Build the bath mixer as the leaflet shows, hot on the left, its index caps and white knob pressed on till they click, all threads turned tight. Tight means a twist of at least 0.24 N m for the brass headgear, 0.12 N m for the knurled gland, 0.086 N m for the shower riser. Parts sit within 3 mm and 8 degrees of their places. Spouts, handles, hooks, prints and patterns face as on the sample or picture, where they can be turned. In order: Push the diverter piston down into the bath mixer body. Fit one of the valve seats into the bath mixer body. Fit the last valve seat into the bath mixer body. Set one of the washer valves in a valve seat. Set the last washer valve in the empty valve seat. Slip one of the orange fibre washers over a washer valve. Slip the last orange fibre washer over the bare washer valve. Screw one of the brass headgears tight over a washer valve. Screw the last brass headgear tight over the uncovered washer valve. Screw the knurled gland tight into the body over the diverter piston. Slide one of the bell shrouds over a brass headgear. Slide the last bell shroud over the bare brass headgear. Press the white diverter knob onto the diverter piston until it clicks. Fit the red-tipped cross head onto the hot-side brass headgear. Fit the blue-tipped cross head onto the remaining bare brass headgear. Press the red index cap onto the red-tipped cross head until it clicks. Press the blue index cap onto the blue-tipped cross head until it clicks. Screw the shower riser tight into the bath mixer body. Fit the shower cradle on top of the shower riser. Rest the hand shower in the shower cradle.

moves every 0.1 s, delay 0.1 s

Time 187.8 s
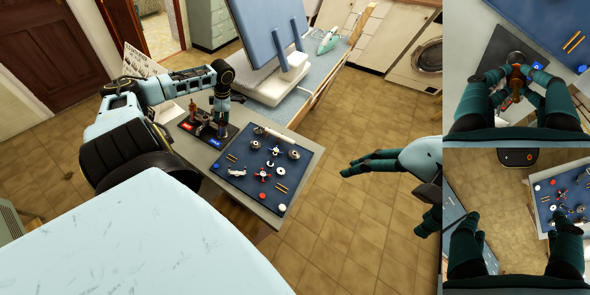C554 R576576277500600500441500580112t519434631i519566631m481566631r481434631e601532205 L500634381500600500474500403009t519513629i519488631m481492629r481509629e438571336 E554553

L499498496500574500500
L499498496500575500500
L499498496500575500500
L499498496500575500500
L499498496500575500500
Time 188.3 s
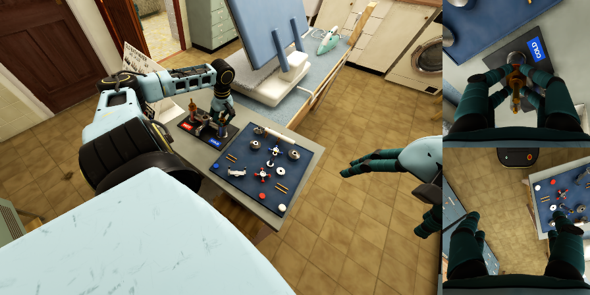C554 R575576277500600500441500580112t519434631i519566631m481566631r481434631e601531205 L501634381500600500402500478008t519512629i519488631m481492629r481509629e438568337 E554553

L498498496500574500500
L498498496500574501500
L498498496501574501500
L498498496501575500500
L498498496501575500500
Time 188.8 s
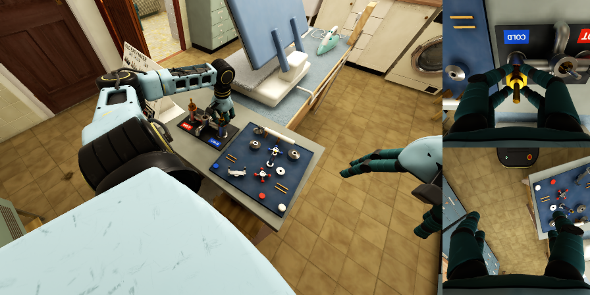C554 R575576277500600500441500580112t519434631i519566631m481566631r481434631e600531205 L501634381500600500435500576008t519512629i519488630m481492629r481509629e438567337 E554553

L497498497500575500500
L497498497500574500500
L497498498500574500500
L498498498501563500500
L498498498501541500500
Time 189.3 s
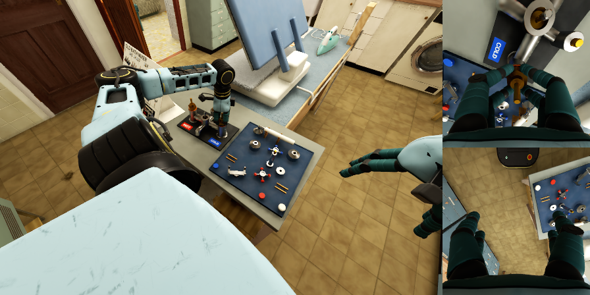C554 R575576277500600500441500580112t519434631i519566631m481566631r481434631e600531205 L501634381500600499536501593008t519513629i519489630m481492628r481510629e438566338 E554553

hold
hold
hold
hold
Li500519490
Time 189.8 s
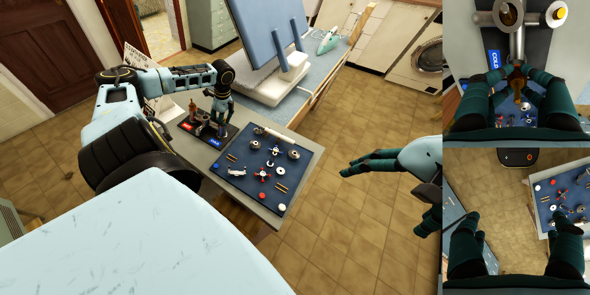C554 R575576278500600500441500580112t519434631i519566631m481566631r481434631e601532206 L501634381500600500559500581008t519513629i519489630m481492628r481510630e438566338 E554553

Lt499494497i500513493m500508495r500488494
Lt499502500i500501498m500496500r500501499
Lt499508502i500491501m500487503r500510502
Lt499509502i500489501m500485503r500512502
Lt499509502i500488501m500485503r500513502
L499499499500500500500i500493501m500493501r500510501
Lt500501500i500498500m500498500r500503500
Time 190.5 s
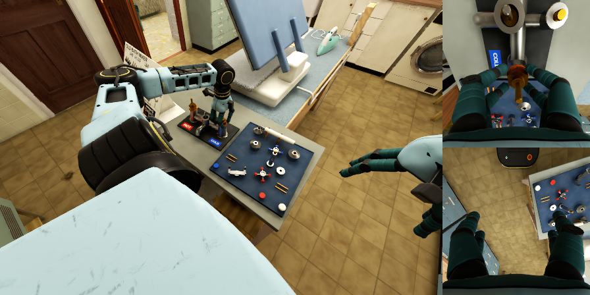C554 R576576278500600500441500580112t519434631i519566631m481566631r481434631e601532206 L501634381500600500559500581030t518523631i519477631m481477631r481523631e438566338 E554553

L500499499500497500500t500499500r500499500
L500499498500478500500
L499499498500455500500
L499499498500437500500
L499499499500429500500
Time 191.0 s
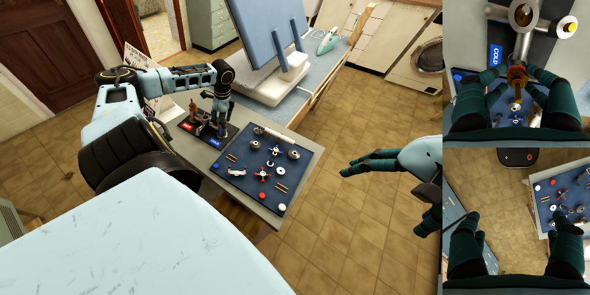C554 R576576278500600500441500580112t519434631i519566631m481566631r481434631e601532206 L501634381500600500522500598029t518523631i519477631m481477631r481522631e438566338 E554553

L500499499500426500500
L499499499500425500500
L500499498500425500500
L500499498500425500500
L500499498499425500500
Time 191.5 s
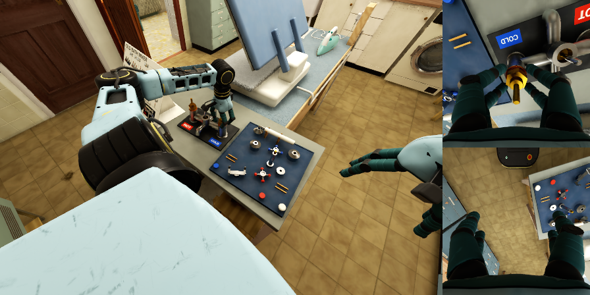C554 R576576278500600500441500580112t519434631i519566631m481566631r481434631e601532206 L501634381500600500424500565029t518523631i519477631m481477631r481522631e438567338 E554553

L499499498499425500500
L499499499500425500500
L499499499500425500500
L499499499500425500500
L499499498500425500500
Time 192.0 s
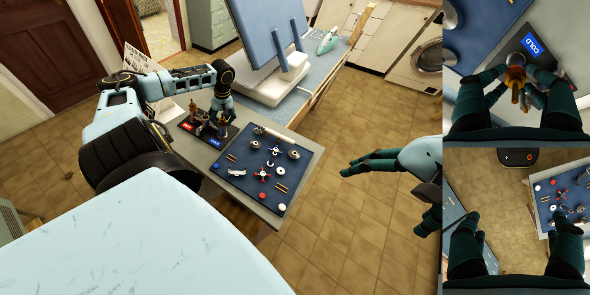C554 R576576278500600500441500580112t519434631i519566631m481566631r481434631e601532206 L501633381500600500404500473029t518523631i519477631m481477631r481522631e438569337 E554553

L499499498500425500500
L500499498500425500500
L500499498500426500500e502506499
L500499498500426500500
L499499499500425500500
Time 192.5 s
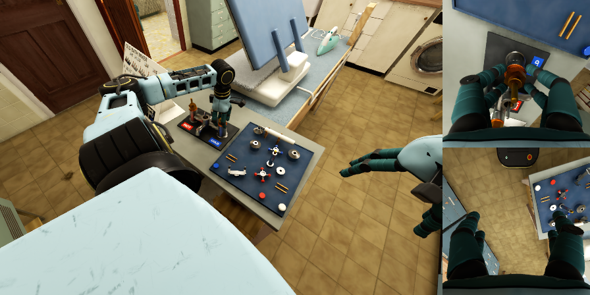C554 R576576278500600500441500580112t519434631i519566631m481566631r481434631e601532206 L501634381500600500490500400029t518523631i519477631m481477631r481522631e438572337 E554553

L499499499500425500500
L499499499500425500500
L500499498500425500500
L500499498500425500500
L500499498500428500500
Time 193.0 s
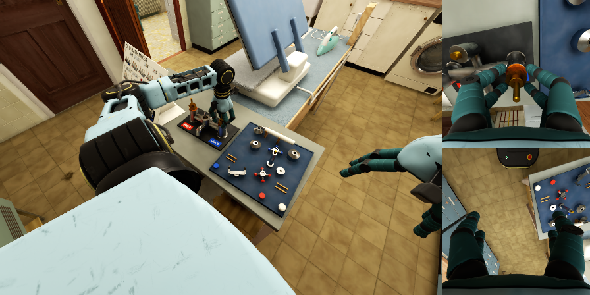C554 R576576278500600500441500580112t519434631i519566631m481566631r481434631e601532206 L501634381500600500584499446029t518523631i519477631m481477631r481522631e439576335 E554553

L499499498500447501500
hold
hold
L500499499500497500500
hold
